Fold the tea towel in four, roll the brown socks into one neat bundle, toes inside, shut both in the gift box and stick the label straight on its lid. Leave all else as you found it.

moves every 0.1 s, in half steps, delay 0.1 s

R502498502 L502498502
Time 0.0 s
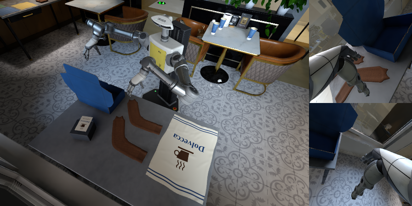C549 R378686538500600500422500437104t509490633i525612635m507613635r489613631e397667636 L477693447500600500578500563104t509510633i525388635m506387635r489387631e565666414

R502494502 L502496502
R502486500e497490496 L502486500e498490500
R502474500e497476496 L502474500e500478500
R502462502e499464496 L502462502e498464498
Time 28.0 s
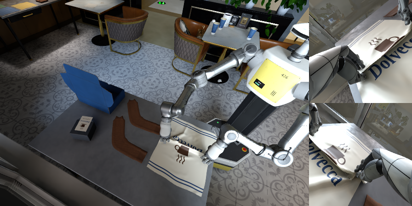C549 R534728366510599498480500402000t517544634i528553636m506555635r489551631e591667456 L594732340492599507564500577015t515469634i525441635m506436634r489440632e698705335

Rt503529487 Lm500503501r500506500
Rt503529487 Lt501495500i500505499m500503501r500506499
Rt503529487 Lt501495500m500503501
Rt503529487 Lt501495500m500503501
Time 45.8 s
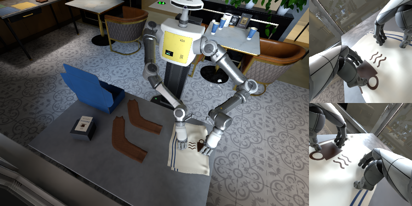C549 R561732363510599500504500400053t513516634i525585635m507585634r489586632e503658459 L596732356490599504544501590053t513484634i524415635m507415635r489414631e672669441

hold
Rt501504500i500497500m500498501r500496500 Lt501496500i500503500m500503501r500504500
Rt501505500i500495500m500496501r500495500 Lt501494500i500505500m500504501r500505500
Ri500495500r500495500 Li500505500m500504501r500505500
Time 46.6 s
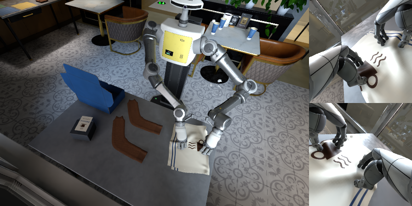C549 R561732363510600499504499400041t514521634i525576635m507581635r489575632e504658459 L596732356491600504544501590041t514480634i524424636m507421635r489423632e672669441

Rt501504500i500496500m499496500r500494500 Lt501495500i500505500m500504501r500506500
Ri500496500r500494500 Li500505500m499504501r500506500
Rt501504500i500496500m500496501r500494500 Lt501495500i500506500m499504501r500506500
Ri500496500r500494500 Lt501495500i500506500m499504500r500506500
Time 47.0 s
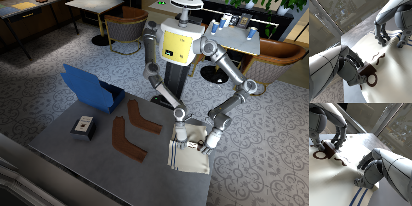C549 R561732363510599500504499400035t514523634i525572635m507578634r489569632e504658459 L596732356491600504544501590034t514477634i524430636m507424635r489430632e671669441

Rt501504500i500495500m500496501r500494500 Lt501495500i500506500m500505500r500506500
Rt501504500i500495500m499496500r500494500 Lt501495500i500506500r500506500
Rt501504500i500495500m499496500r500494500 Lt501495500i500506499m500504500r500506500
Rt501504500i500495500m499496501r500494500 Lt501495500i500506499m499504500r500506500
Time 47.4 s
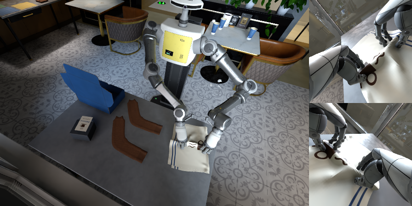C549 R561732363510599500504499400027t515527634i525566635m507574634r489561632e504658459 L596732356491599504544500590024t515473634i525437636m507428635r489438632e672669441

Rt501504500i500495500r500494499 Lt501494500i500505500m499504500r500506500
Rt501505500i500495500m500496501r500494499 Lt501494500i500504500m500504500r500506499
Rt501505500i500495500m500496501r500495500 Lt501494500i500505500m500504500r500506499
Rt501505501i500494500m500496501 Lt501494500i500505499m500504500
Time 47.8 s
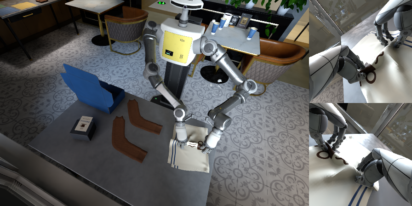C549 R561731363510599500504499400016t516532634i525559636m507569635r489553632e504658459 L596731356491599504544500590013t516467634i525444636m507433635r489446631e671669441

Rt501505500i500494499m499496500r500498500 Lt501494500i500505499m499504500
Rt501506500i499493499m499501501 Lt501496500i500504499m499505500
Rt501507500 Lt500499499
Rt501506500 Lm500505500
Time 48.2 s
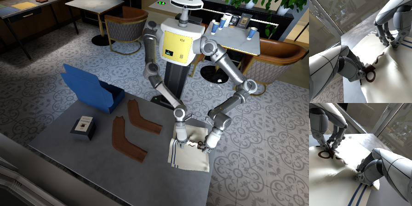C549 R561731363510599500504499400008t516536635i525554636m507568635r489552632e504658459 L595731356491599504544500590007t516464635i525447635m507436635r489448631e671669441

Rt500503499i499498499m500500501r500504500 Lm500505500
R496510503t502514495i498492497m500496499r500503500 Lt501494499m499500500r500499500
Rt503524491i496486494m500493498 Lt502483495i498507497m499502498
Rt504530487i495482492m499492497 Lt503473490i496512494m499505497
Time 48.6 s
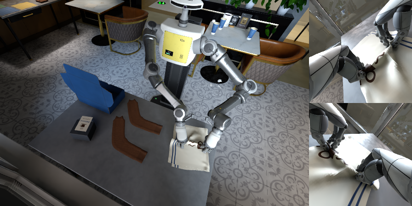C549 R561732363510599500504500400004t517540634i525554636m507565634r489555632e504658459 L595732356491599504544501590004t516463634i525448635m506438634r489447631e671669441

Rt503529488 Lt503472488i495515493m500506497
Rt503528488 Lt503474489
Rt503527488r500499500 Lt503474490m500504499
Rt503527488m500498500r500498500 Lt503474490m500505499r500501500
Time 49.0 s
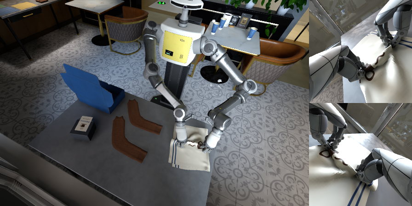C549 R561732363510599500504500400000t517543634i527555636m506560632r489554632e504658459 L596732356491599504544500590000t517459633i528446636m506441633r489447631e672669441

Rt503527488 Lt503474489i493517492
R496494503t503527488e498488498 L502494502t503474489m500506498
R496470503t503527488m500497499e486462490 L502470502t503474489i493518492r500501500
R496448503t503527488e482454486 L502446502t503474489
R497434506t503527488i492481491e480456489 L501434504t503474489m499506498
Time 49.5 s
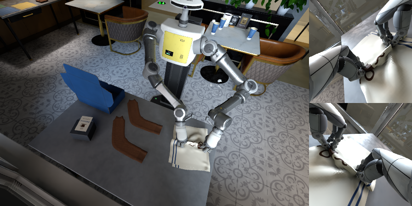C549 R561728363510599500504500400000t517544634i528555636m506559633r489553632e501652457 L596728356491599505544500590000t517459633i527446636m507442634r489448631e673666440

R497446508t503527488r500499500 L499446506t503473489
R499472506t503526488 L499472504t503473489
Rt503526488 Lt503473488m500506497
Rt503525488 Lt503472488
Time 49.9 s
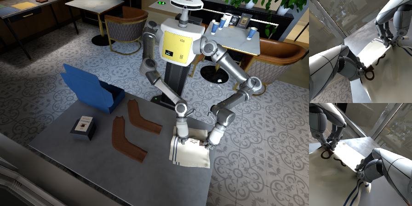C549 R561720364510599500504500400000t518545633i529555636m506559633r489552632e498648456 L596720356491600504544500590000t517459634i527446636m506442634r489448631e674662440

Rt503525488 Lt503472488
Rt503525488 Lt503472488
R497498505t503525488 Lt503472488
R495498505t503525488 L499496504t503472488
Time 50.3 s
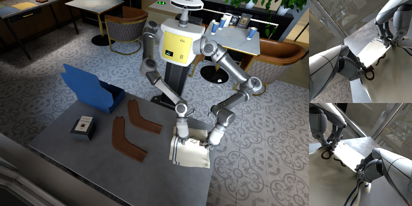C549 R561720363510599500504500400000t518545633i529555636m506559633r489552632e498648456 L596720356491599504544500590000t517459634i527446636m507442634r489448631e674662440

R493498507t503525488 Lt503472488
Rt503525488 L498498502t503472488
Rt503525488 Lt503472488
Rt503525488 Lt503472488
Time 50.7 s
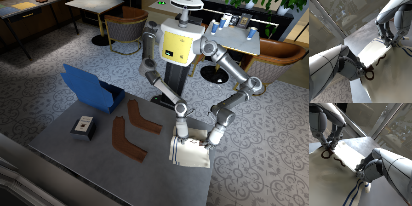C549 R560720364510599500504500400000t518545633i530555636m506559633r489552632e497648456 L596720356491599505544500590000t517459634i527446636m507442634r489448631e674662440

Rt503525488 Lt503472488
Rt503525488e508516503 Lt503472488
Rt503525488e508542511 Lt503472488
R499498504t503525488e512562516 Lt503472488
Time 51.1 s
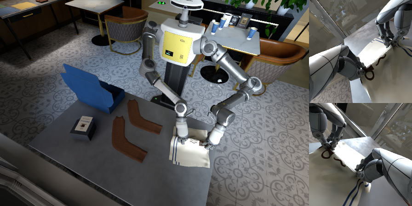C549 R560720364510599500504500400000t518545633i530555636m506559633r489552632e497651457 L596720356491599505544500590000t517458634i527446636m507442634r489448631e674662440

R499498504t503525488e519568520 Lt503472488
Rt503525488e525564523 Lt503472488
Rt503525488e534558524 Lt503472488
Rt503525488e540552523 Lt503472488
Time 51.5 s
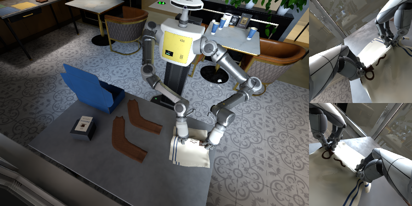C549 R560720364510599501504500400000t518545633i530555636m506559633r489552632e500665461 L596720356491599505544500590000t517458634i527446636m507442634r489448631e674662440

Rt503525488e545548522 Lt503472488
R498500502t503525488e547538522 Lt503472488
Rt503525488e536522515 Lt503472488
Rt503525488 Lt503472488
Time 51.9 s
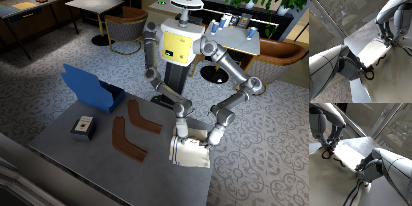C549 R560720364511599501504500400000t518545633i530555636m506559633r489552632e508673466 L596720356491599505544500590000t517458634i527446636m507442634r489448631e674662440

Rt503525488 Lt503472488
Rt503525488 Lt503472488
Rt503525488 Lt503472488m499507497
R499486504t503525488 L500488502t503472488
R499450504t503525488e477468483 L500450502t503472488
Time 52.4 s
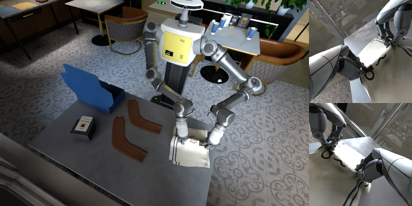C549 R560720364510599500504500400000t518545633i529555636m506559633r489552632e508673466 L596720356491599505544500590000t517458634i527446636m506442635r489448631e674662440

R499414504t503525488e457438470 L499412504t503472488
R497396505t503525488e452416462 L499396504500500500500t503472488
R495394505t503525488e455406466 L497396505t503472488
R487402510t503525488e452412474 L489404510t503472488
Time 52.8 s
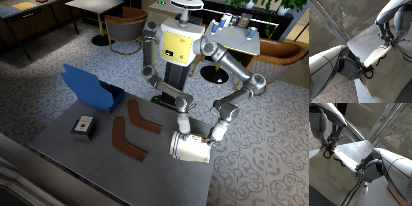C549 R560703364510600500504499400000t518545633i530555636m506559633r489552632e497659459 L595703356491599504544500590000t517458634i527446636m506442635r489449631e677650438

R474416520500502498500t503525488e445438485 L474416518500502500500t503472488
R447438540498504498500t503525488e423476501 L448438533498504502500t503472488
R425458557498504500500t503525488 L426458549496506503500t503472488
R412472565498504500500t503525489i491481492 L413470556496506503500t503472488
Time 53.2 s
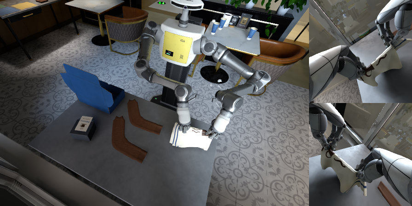C549 R552687369510599497501497400000t518545633i530555636m506559633r489552632e480652459 L588688361490599503545502589000t517458634i527446636m506442635r489449631e675647435

R410476567498506500500t503525489 L409474559496506503500t503472488
R410478567498506500500t503525488e413528540 L409476559496508503500t503472488
R410476567498506500500t503525488i493478490 L409476559496508503500t503472488
R410478567498506500500t503525488 L409478559496506503500t503472488
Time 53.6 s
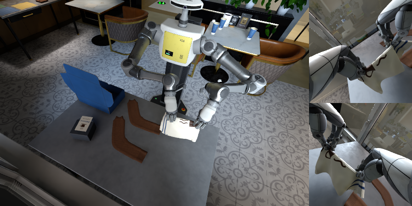C549 R536683381510599494498494400000t518545633i526557637m506559633r489552632e464657466 L571683372488599501549505587000t517458634i527446636m506442635r489449631e669651431

R408476567498506500500t503525488 L409476559496506503500t503472488
R408476567498506500500t503525488 L409476559496508503500t503472488
R411476569496506501500t503525488e419500560 L407476559496508503500t503472488
R410478567496506503500t503525488 L407476559496506503500t503472488
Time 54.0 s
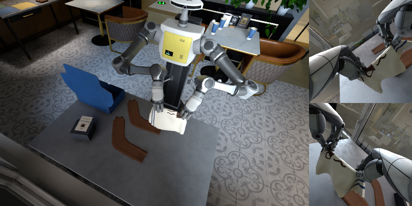C549 R517678395510599490493491401000t518546633i527557637m506559633r489552632e447660477 L552678384486599498553509585000t517458634i527446636m506442635r489449631e656657423

R410478567498506502500t503525488 L409476559496506503500t503472488
R410476567498506500500t503525488 L409476559496508503500t503472488
R411476569498506500500t503525488 L409476559496508503500t503472488
R411478569496506501500t503525488 L409476559496506503500t503472488e401498471
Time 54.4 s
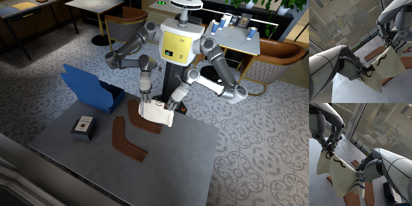C549 R496673410509599486488487402000t518546633i527557637m506559633r489552632e427660496 L529673397484599496557512581000t517458634i527446636m506442635r489449631e632661413

R410478567496506501500t503525488 L409476559496506503500t503472488
R410476567496506501500t503525488e441478595 L411478559496508503500t503472488
R410478565496506501500t503525488 L411480557497508505500t503472488
R412484561496504501500t503525488 L411484555497504505500t503472488
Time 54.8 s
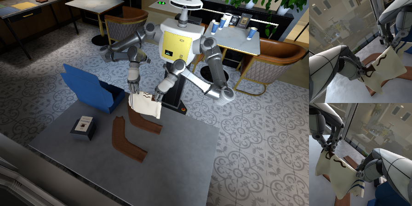C549 R476668424508598481484483403000t518546633i527557637m506559633r489552632e414657517 L510669409482598494561516578000t517458634i527446636m506442635r489449631e610660409

R411490555496504501500t503525488 L410488551495502505500t503472488
R408494549496502503500t503525488 L412492547495502505500t503472488
R409498545496500503500t503525488 L411498545495502505500t503472488
R409498543496500501500t503525488 L411500545t503472488e407492517
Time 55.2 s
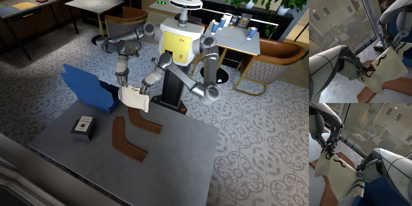C549 R456667435506597478482480404000t518546633i527557637m506559633r489552632e407652541 L490667420480597491562520576000t517458634i527446636m506442635r489449631e588660411

R411498545494500501500t503525488 L413498544495500505500t503472488e410488521
R411498545494500501500t503525488 L413498544495500505500t503472488e413490526
R411498545494500501500t503525488 L413498542495500505500t503472488e417492530
R409498543494502503500t503525488 L413498542495500507500t503472488e418488534
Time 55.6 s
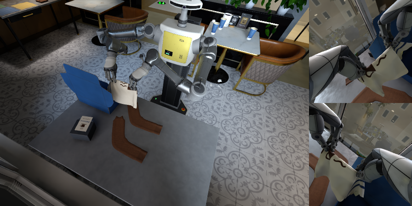C549 R437667444506596474483476405000t518546633i527557637m506559633r489552632e406643565 L470667429478597488561523576000t517458634i527446636m506442635r489449631e568657417

R411498543494502503500t503525488 L413500542t503472488e423468529
R411498545494500501500t503525488 L411498543497500506500t503472488e427454528
R411498545494500501500t503525488 L413498542495500507500t503472488e425464539
R409498545t503525488 L413498542495500505500t503472488e424478549
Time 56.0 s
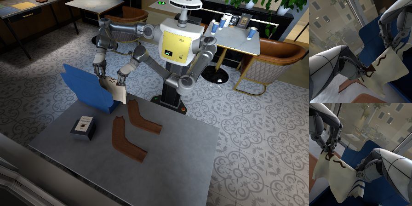C549 R417667453506595470483471406000t518546633i527557637m506559633r489552632e409630582 L450667438475596485560528575000t517458634i527446636m506442635r489449631e551649424

R411498545494502503500t503525488e520416540 L413498542495500505500t503472488e427486555
R415500542494502503500t503525488e520416526 L415500540495500507500t503472488e431480556
R420504537494500501500t503525488 L420504535495502507500t503472488e440456547
R431512524494500501500t503525488 L434512521497502506500t503472488e452446535
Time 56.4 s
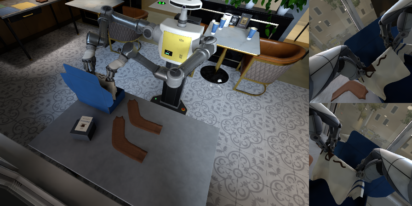C549 R397667462505594467483468407000t518546633i527557637m506559633r489552632e413611588 L430667447473594481559532574000t517458634i527446636m506442635r489449631e536643435

R445522510494502503500t503525488 L448522505497500506500t503472488e465448527
R463534493496502503500t503525488 L462536487497500506500t503472488e478458517
R475546481496500503500t503525488 L475546477497502505500t503472488e487472510
R484552472494500503500t503525488 L485550468497500505500t503472488e491482507
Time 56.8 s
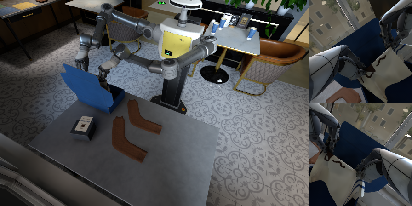C549 R386674462504593463483464408000t518546633i527557637m506559633r489552632e411622587 L419674448470593478559536573000t517458634i527446636m506442635r489449631e531634440

R488554469t503525488 L489552465497500505500t503472488e495484507
R492554473496502501500t503525488 L493554467499500504500t503472488e491492509
R495552478t503525488 L496552474t503472488
R499548492500500502500t503525488 L500548488502500500500t503472488
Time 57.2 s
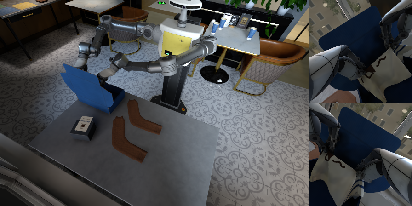C549 R383685457504592461483462409000t518546633i527557637m506559633r489552632e409635583 L416684442468592476558539572000t517458634i527446636m506442635r489449631e530632441

R505548505504500501500t503525488 L506550503504500497500t503472488
R511544519508500499500t503525488 L510544517506500497500t503472488
R516542526510500499500t503525488 L515542524507500495500t503472488e497522508
R518540530510500499500t503525488 L518542530509500493500t503472488e493518511
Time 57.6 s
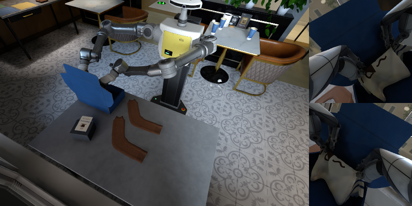C549 R383695457504593463483464408000t518546633i527557637m506559633r489552632e409642582 L416695442469593478558536573000t517458634i527446636m506442635r489449631e530638442

R519542532512500498500t503525488 L517542532511500492500t503472488e492522513
R517542534514500498500t503525488 L517544534513500490500t503472488e496520513
R519546536518500498500t503525488 L519546536513500490500t503472488
R521544535518500498500t503525488 L519544536512500488500t503472488
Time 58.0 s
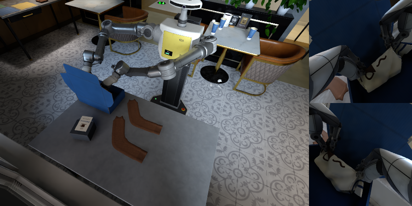C549 R386705464505596471482473405000t518546633i527557637m506559633r489552632e410643585 L419705448475596486560527575000t517458634i527446636m506442635r489449631e529642444

R521542535518500496500t503525488 L519542536512500488500t503472488
R519540534516500496500t503525488 L519540534513500490500t503472488
R516538530516500498500t503525488 L517538532513500490500t503472488
R514536526516500498500t503525488 L514538526513500490500t503472488
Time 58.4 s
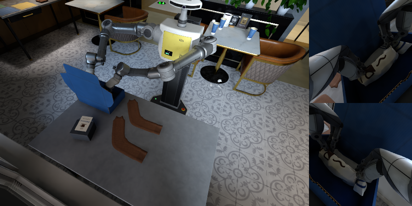C549 R390716472508599485482486403000t518546633i527557637m506559633r489552632e411643586 L424716457483599496562513577000t517458634i527446636m506442635r489449631e529648446

R513536524516500498500t503525488 L513536524511500490500t503472488e492514517
R513536524514500498500t503525488 L513534522511500490500t503472488e494516517
R513530520512500498500t503525488 L511530521511500492500t503472488e498528516
R510518513508500499500t503525488 L508518513t503472488
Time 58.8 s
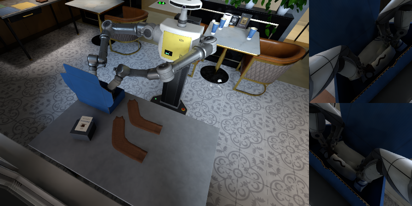C549 R393725478510599495481497402000t518546633i527557637m506559633r489552632e411645586 L426724463491599505562502578000t517458634i527446636m506442635r489449631e529652449

Rt503525488 Lt503472488
R502496502t503525488 Lt503472488
Rt503525488 Lt503472488
Rt503525488 Lt503472488
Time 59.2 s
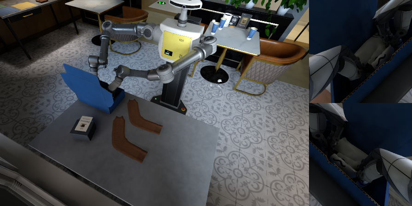C549 R393726479510599498481500402000t518546633i527557637m506559633r489552632e411645585 L426726464491599507562500578000t517458634i527446636m506442635r489449631e529653449

R502498502t503525488 Lt503472488
R504498499t503525488 L506498499t503472488
R506498497t503525488 L508498497t503472488
Rt503525488 Lt503472488
Rt503525488 Lt503472488
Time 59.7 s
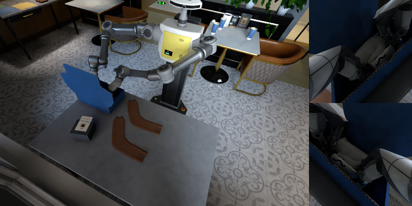C549 R394726478510599498481500402000t518546633i527557637m506559633r489552632e411646585 L427726463491599506562500578000t517458634i527446636m506442635r489449631e529653448

Rt503525488 Lt503472488
Rt503525488 L504498501t503472488
Rt502524489i493479491 Lt503473488
Rt501513494i495488495m500502501r500506500 Lt501483492i496506497m500501498r500494501
R504496501t498495499i498504499m500509502r500513500 Lt499501498i498493499m501491500r500489500
Rt497484501i498508498m501513502r500518501 L502496500t498512500i500484500m501487501r500477502
R502494502t497482502i499515500r500511500 L502494500t497515501i500483499m501486501r500484500
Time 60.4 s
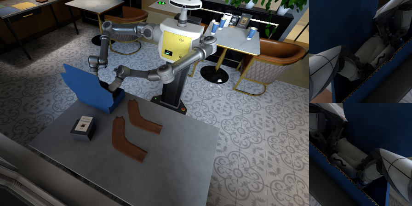C549 R394726478510599498481500402000t518545633i526559637m506562634r489558632e411646585 L427726463491599506562500578000t517458633i526443637m506440634r489443632e529653448

Ri500513500m500505501r500509499 L502494502i499487499m500493500
Rt499495500i500506499 L504494501t499504500i499495499m500498500
R504494501t500499500i500501499r500503500 Li499500500
R502484500 L502486500
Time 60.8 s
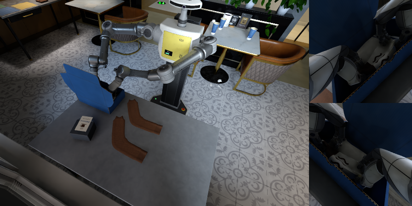C549 R394726478510599498481500402028t515528634i525573635m506573635r489573631e411645586 L427725463491599506562500578029t515472634i525427635m507427635r489427632e529653448

R499446490498500500500t500501500 L497446492498500500500e491454493
R496408482496500501500 L496408482496500503500e488420484
R495392480494500501500 L495392478494500503500e496412482
R501396478494500501500t500498500i500502500m500502500r500502500 L503398475496500503500t500503500i500497500m500497500r500497500e501406482
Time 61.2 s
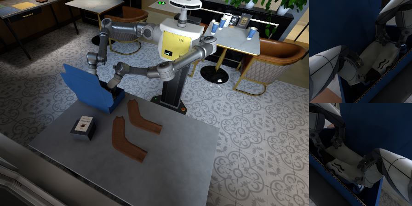C549 R392712476510599496481498402028t515529634i525573635m506573635r489573631e410635585 L426712460490599504562503578028t515472634i524428635m507427635r489427632e529639444

R518420473496502503500t499494500i500505500m500506500r500506500 L524420468496500503500t499506500i500493500m500493500r500493500e518426467
R539448464501504504500t499493500i500506500m500507500r500507500 L547446457e540454450
R563476457503506506500 L571474446
R578490453503508508500 L587492440
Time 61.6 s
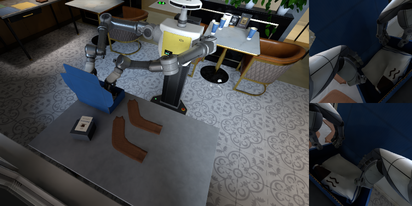C549 R398698469507600494479496402040t514523634i525578635m506579636r489580631e409634582 L432698453488599502562506578040t514477634i524421635m507421635r489420632e537628433

R582496452503508508500 L594500436e575484431
R582498452503508506500 L596502438e580486434
R584498454503508506500 L596500438e586490438
R584500454503506508500 L594502438e586494448
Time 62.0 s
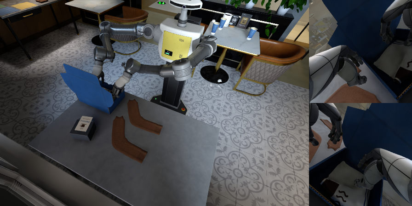C549 R414698459502600496473497404042t514522634i525579635m506580636r489581631e408648571 L451697439488599502562506578041t514478634i524421635m507420635r489420632e554625419

R582496452503506508500 L594500436e590490451
R580498453505508507500 L596502436e593492457
R582496452505508507500 L596502436e596492462
R582500452503506508500 L594502438e599498468
